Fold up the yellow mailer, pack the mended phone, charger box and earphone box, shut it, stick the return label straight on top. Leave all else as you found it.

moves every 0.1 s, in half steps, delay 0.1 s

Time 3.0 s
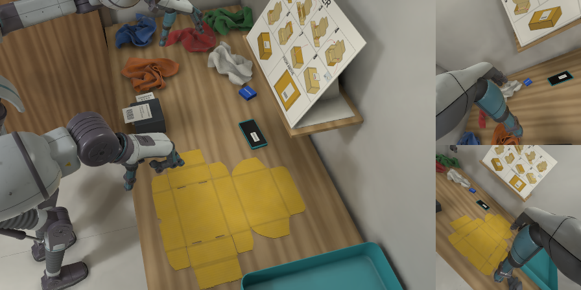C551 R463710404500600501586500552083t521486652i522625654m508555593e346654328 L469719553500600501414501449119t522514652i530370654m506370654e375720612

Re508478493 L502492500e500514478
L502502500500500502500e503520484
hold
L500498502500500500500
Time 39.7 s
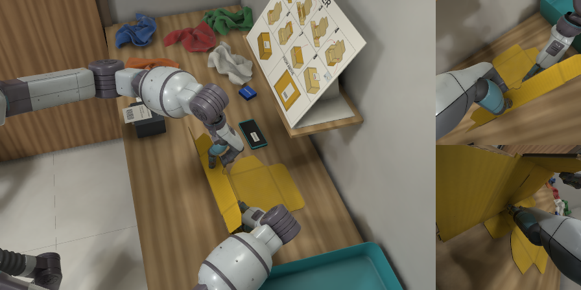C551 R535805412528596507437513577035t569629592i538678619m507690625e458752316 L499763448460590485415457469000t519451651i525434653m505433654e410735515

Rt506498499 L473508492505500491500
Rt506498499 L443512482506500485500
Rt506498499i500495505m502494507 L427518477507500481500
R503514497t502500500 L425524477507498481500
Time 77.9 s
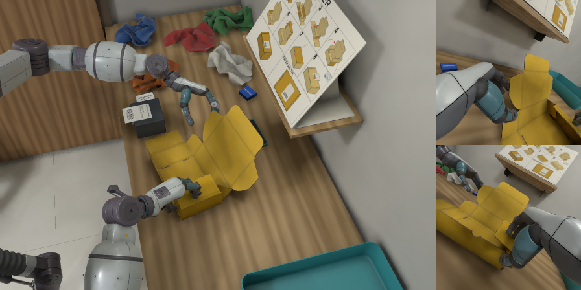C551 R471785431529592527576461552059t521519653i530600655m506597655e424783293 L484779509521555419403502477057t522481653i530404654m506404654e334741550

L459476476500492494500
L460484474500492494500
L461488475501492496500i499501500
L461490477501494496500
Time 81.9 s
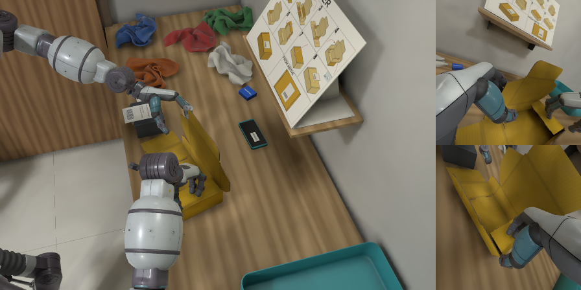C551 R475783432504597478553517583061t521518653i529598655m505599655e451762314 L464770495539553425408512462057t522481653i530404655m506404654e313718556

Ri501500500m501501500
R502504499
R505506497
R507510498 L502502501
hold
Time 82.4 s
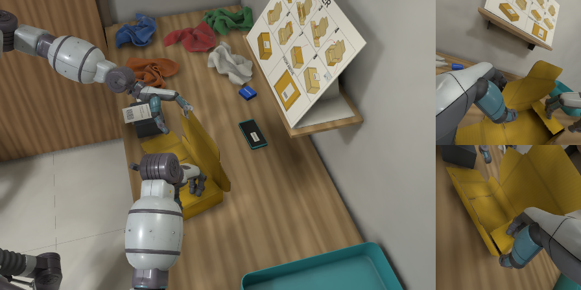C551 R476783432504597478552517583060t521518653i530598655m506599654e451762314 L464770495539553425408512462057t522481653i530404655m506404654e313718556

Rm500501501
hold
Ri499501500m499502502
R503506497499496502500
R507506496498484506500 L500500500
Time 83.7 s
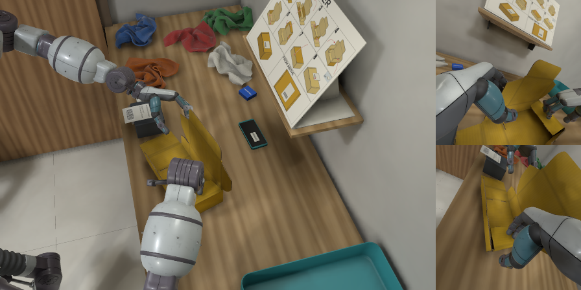C551 R481784431506598482506518598060t521518653i529599654m506597654e453758310 L464770495539553425408512462057t522481653i530404655m506404654e313718556

R515514498510464509500
R513514497510466509500m500505502
R513512499512466508500m500502501
R512512501512466508500m500500501
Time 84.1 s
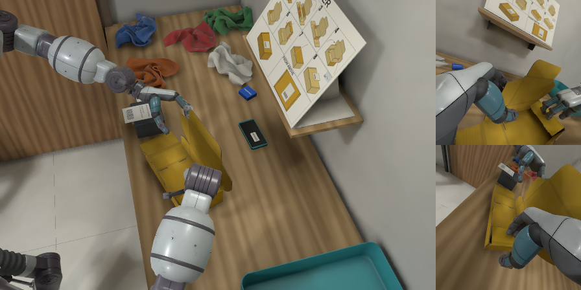C551 R483786431504600491480510597064t521518653i529599654m505605656e453758310 L464770495539553425408512462057t522481653i530404655m506404654e313718556

R512512501512466508500m500498500
R512512501512466508500m501497500
R510512501510470507500m501497500
R506510500507484504500m501496500
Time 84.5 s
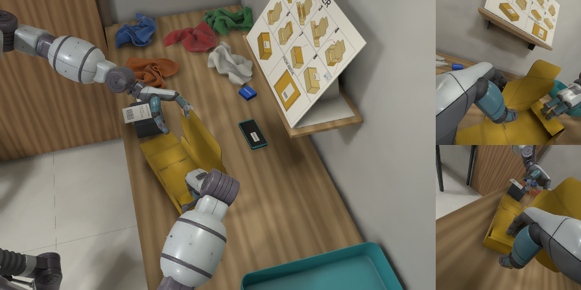C551 R485787432500600502456498590063t521517653i529599654m506603656e453759312 L464770495539553425408512462057t522481653i530404655m506404654e313718556

hold
Rm500497499 L500500500
R500502500498500499500m500496499
R500502500
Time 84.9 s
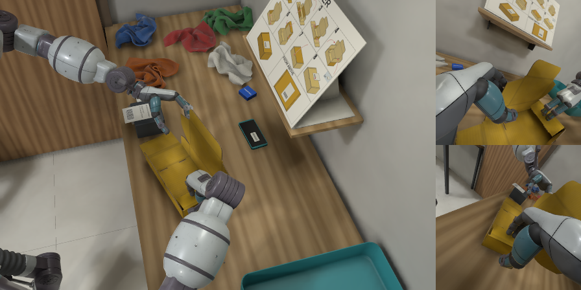C551 R485788432498600504452496588061t521517653i529599654m506600655e452760313 L464770495539553425408512462057t522481653i530404655m506404654e313718556

Ri500499500
R502506501t500504500i500496500m500496500
R504510501498498499500t500507500i500493500m500492500
R504512501498496499500t500510500i500490500m500490500
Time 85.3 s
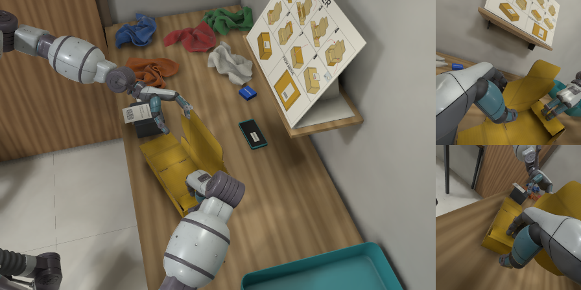C551 R486788432498600504452496588057t521519653i529596655m506598655e453760313 L464770495539553425408512462057t522481653i530404655m506404654e313718556

R505514504498496499500t500502500i500497500m499500500
R507518504496496499500t500502499m500501499
R507524506496494499500
R504524507496496499500
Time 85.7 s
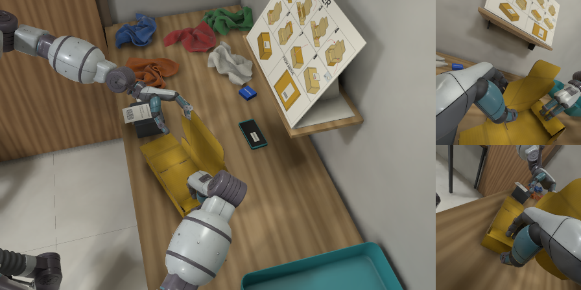C551 R487791433499600502449497586048t521525653i529591655m506595654e453760315 L464770495539553425408512462057t522481653i530404655m506404654e313718556

R502524509496498499500t500503500i500496500m500497501
R500518506t500503500m500497500
R499512504t500503500e502496501
R499508502499500498500t500503500i500497500m500497500
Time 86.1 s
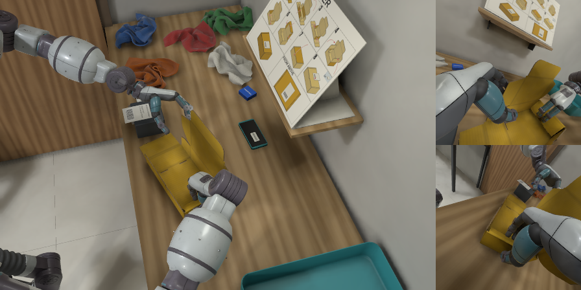C551 R487795435499600501447499585042t522528653i529589655m506592654e453761317 L464771495539553425408512462057t522481653i530404655m506404654e313718556

R500506500t500503500i500497499
Rm500497500
Rt500503500i500497500
R500502500m500498500
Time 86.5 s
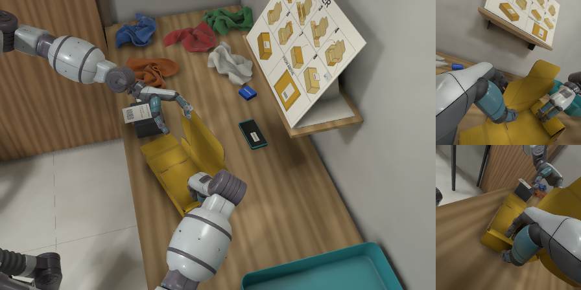C551 R487796435500600500447500585038t522530653i529587654m506589654e453760317 L464771495539553425408512462057t522481653i530404655m506404654e313718556

hold
Rt500505500i500496500m500497500
R500506500t500506499i500495499
R501512498t500507499i500494499m500497500
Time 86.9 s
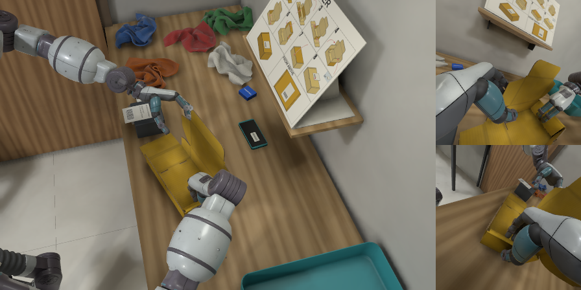C551 R487796435500600500447500585035t522531653i529585655m506587654e453760317 L464770495539553425408512462057t522481653i530404655m506404654e313718556

R501516496t501509498i500494499m500497499
R502518494t501509498i500495499m500497499
R502518494t501509498i500495499m500497499
R501512496t501508498i500495499m500497500
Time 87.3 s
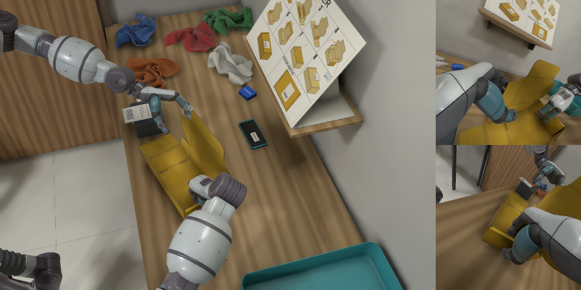C551 R487798434500600500447500585025t522536652i529581654m506583653e453761317 L464770495539553425408512462057t522481653i530404655m506404654e313718556

R503504497t500508499i500494499
R503504497t501509498m500497500
R503504497t501510498i500492498m500496499
R503502497t501511498i500490498m500495499
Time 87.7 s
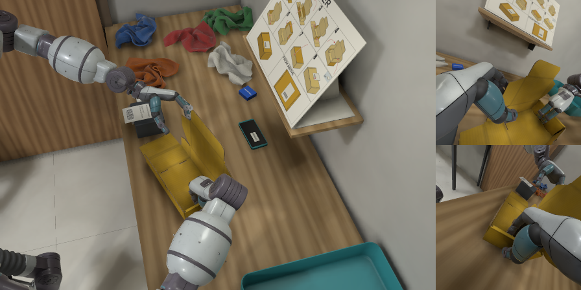C551 R487799433500600500447500585023t522538652i529581654m506582654e452761316 L464770495539553425408512462057t522481653i530404655m506404654e313718556

Rt501512497
R501500498t501513496i500489497m500494498
R500498500t501514496i500488497m500494498
R500496500t501515496m500494498
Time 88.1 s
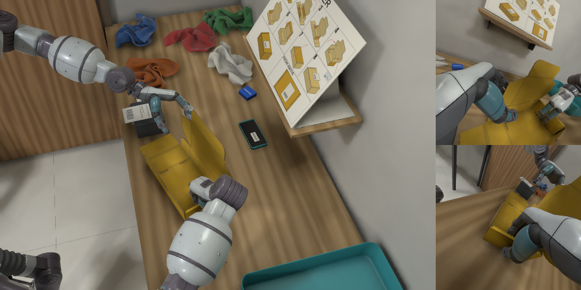C551 R488798433500600500447500585021t522539652i529579654m506581654e452761316 L464771495539553425408512462057t522481653i530404655m506404654e313718556

Rt501517495i500488497m500494498
Rt501518494i500487496m500493498
Rt501519494i500486496
Rt502520494
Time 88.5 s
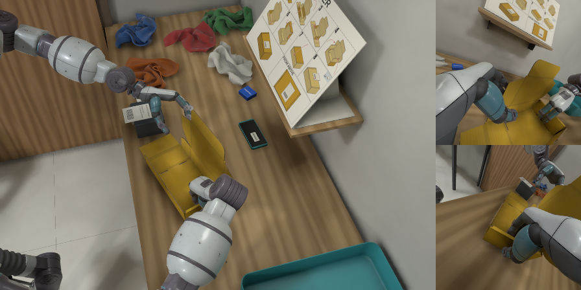C551 R488798433500600500447500585020t522539652i530578654m506579654e453761316 L464770495539553425408512462057t522481653i530404655m506404654e313718556

Rt502521494i500486496m500493498
Rt502522493i500485496
Rt502522492i500485495m500492497
R498498499t502523492i499484495m500492497
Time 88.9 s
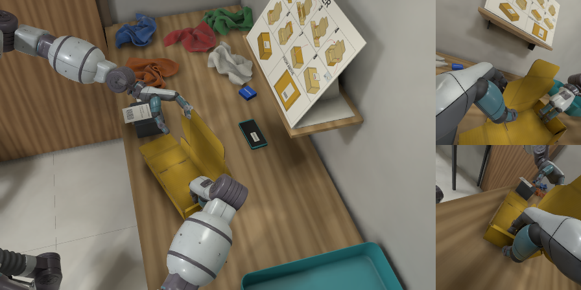C551 R488798433500600500447500585014t522542652i530575654m506577653e453761316 L464770495539553425408512462057t522481653i530404655m506404654e313718556

hold
Rt502522492i499485495m500493498
Rt502520493i500486495m501493498
Rt502521492i500485494
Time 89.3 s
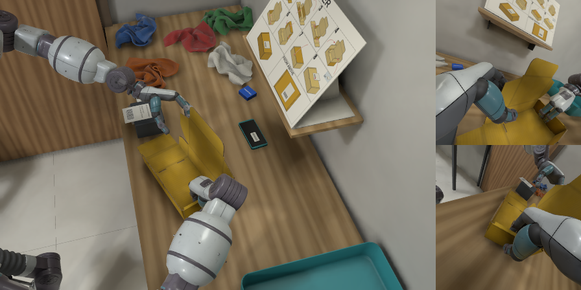C551 R487798433500600500447500585004t522548651i529571653m506573653e453761316 L464771495539553425408512462057t522481653i530404655m506404654e313718556

Rt502522491i500483494m501492497
R500504500t502524490i499482493m500491496
R500510500
R500516500t502525489i499481492m500490496
R500516500
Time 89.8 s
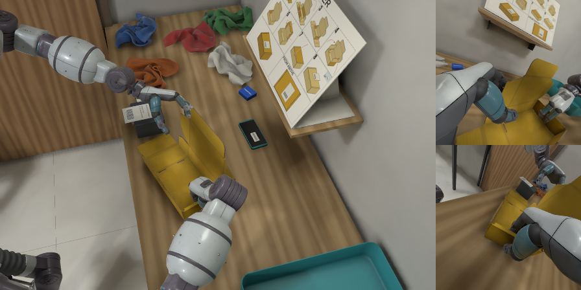C551 R487799433500600500447500585004t522548651i529571653m506572652e452761316 L464770495539553425408512462057t522481653i530404655m506404654e313718556

R500520500
R502526501
R502526501t504526489m500492497
hold
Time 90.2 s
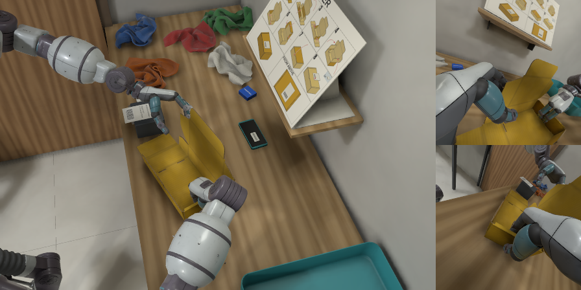C551 R487799433500600501447500585003t521547651i528570653m506572652e452761316 L464770495539553425408512462057t522481653i530404655m506404654e313718556

hold
Rt503524491i501484494m501493498
Rt503519494i501487496m501495499
Rt502515495i501489496m500496499
Rt502513496i500491497m500497499
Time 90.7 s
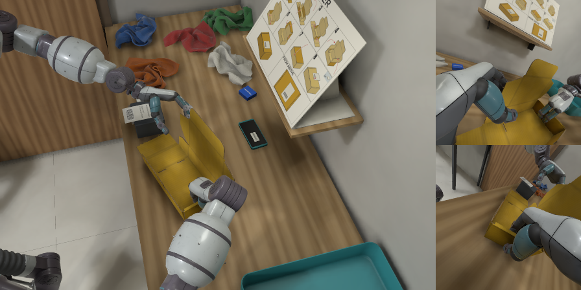C551 R487799433501600501447499585004t522547651i529570653m506572653e452761316 L464770495539553425408512462057t522481653i530404655m506404654e313718556

Rt501511496i500492497
Rt501510497i500493498m500498499
R500516500t501508498i500495499m500499500
Rt501506499i500496499
Rt501505499i500498499m500500501
Rt501504499
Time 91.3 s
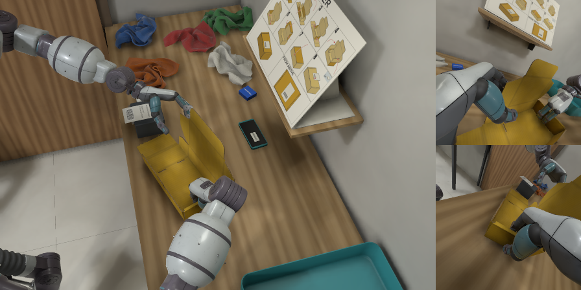C551 R487800433500600501447500585006t522545652i530570653m506572653e452762316 L464770495539553425408512462057t522481653i530404655m506404654e313718556

Ri500499500
Rt500504499i500500501
Rt500503499
R501514498
R501504498t500501500
R501494498t501500500i500501500
R501488498t500499500m500501500
R500482500i500501499
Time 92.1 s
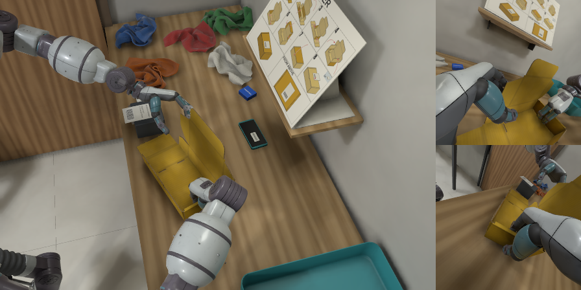C551 R487800433500600500447500585008t522544653i530571654m506573654e452762316 L464771495539553425408512462057t522481653i530404655m506404654e313718556

R498482501t500499500m500502500
R497484503
R499490502
hold
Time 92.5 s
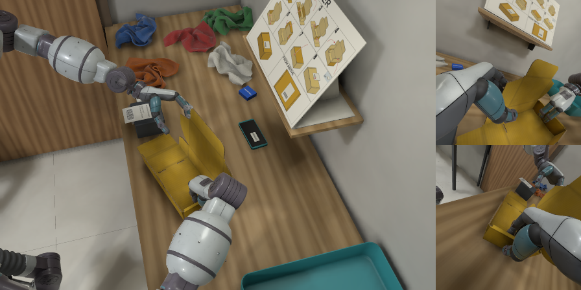C551 R487796433500600500447500585011t522542653i530572653m506574654e453760316 L464770495539553425408512462057t522481653i530404655m506404654e313718556

hold
hold
R498506501t500502500i500501501m500497500
R498512501t500504500i500500501m500496500
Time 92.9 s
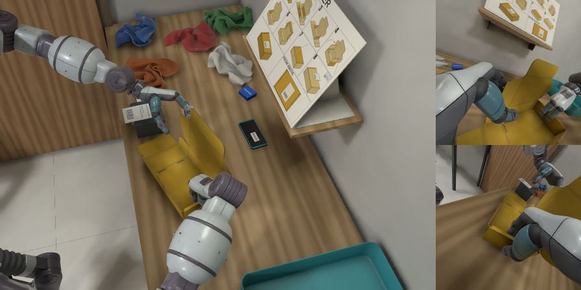C551 R487796433500600500447500585011t522542653i530572653m506575654e453760316 L464770495539553425408512462057t522481653i530404655m506404654e313718556

R499516502t500499500i500499501m500496500
R499516502i500497500m500501500
R500510500t500498500i500496500m500501500
R503504497i500496500
